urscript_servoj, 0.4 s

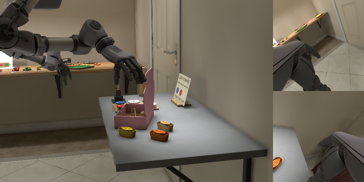R joints -51 14 139 -37 -75 88, 193 -411 1037, 15 -12 -98, 36 -92 17, 96, tips 15 -12 123, 26 105 124, 5 106 125, -16 106 122, -40 102 103. L joints -32 29 98 -25 -48 93, 303 509 892, 18 6 -98, -54 -83 -15, 55, tips 15 1 125, 25 -94 126, 5 -44 74, -11 -40 66, -27 -38 59. Torso joints 623. Base. Camera -389 -1382 1247, 52 83 -21, 84 -54 -3
servoj([-0.8951, 0.2480, 2.4176, -0.6516, -1.3084, 1.5414]) # right
rq_move(0) # right
set_thumb([0.015, -0.012, 0.123]) # right
set_index([0.026, 0.105, 0.124]) # right
set_middle([0.005, 0.106, 0.125]) # right
set_ring([-0.016, 0.106, 0.122]) # right
set_little([-0.040, 0.102, 0.103]) # right
servoj([-0.5606, 0.5069, 1.7183, -0.4379, -0.8307, 1.6317]) # left
rq_move(109) # left
set_thumb([0.015, 0.001, 0.125]) # left
set_index([0.025, -0.094, 0.126]) # left
set_middle([0.005, -0.044, 0.074]) # left
set_ring([-0.011, -0.040, 0.066]) # left
set_little([-0.027, -0.038, 0.059]) # left
set_torso([0.623])
set_base([0.000, 0.000, 0.0000])

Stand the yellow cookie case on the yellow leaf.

servoj([-0.9009, 0.2608, 2.4183, -0.6482, -1.3090, 1.5542]) # right
servoj([-0.5587, 0.5004, 1.7184, -0.4423, -0.8330, 1.6283]) # left
rq_move(110) # left
set_index([0.025, -0.093, 0.126]) # left
set_ring([-0.011, -0.040, 0.065]) # left
set_little([-0.027, -0.038, 0.060]) # left
set_base([0.000, 0.073, 0.1080])
